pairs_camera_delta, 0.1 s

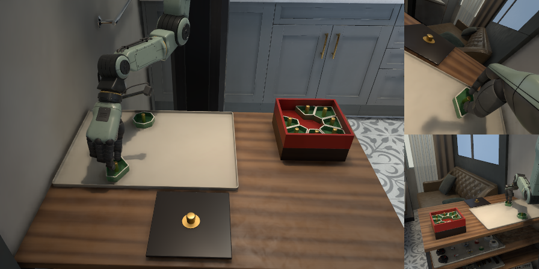R -249 73 969, -1 82 57, -18 55 -81, 11, tips 19 35 149, 21 78 150, 8 52 90, -13 48 80. Camera 707, 0 -79 -62

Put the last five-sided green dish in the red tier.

position x=+0 y=+5 z=+4 rotation rx=-0.1 ry=+0.0 rz=+0.1 grip=-8 thumb thumb_x=+0 thumb_y=+6 thumb_z=+0 index index_x=+0 index_y=-5 index_z=+0 middle middle_x=+0 middle_y=+0 middle_z=+0 ring ring_x=+0 ring_y=+0 ring_z=+0
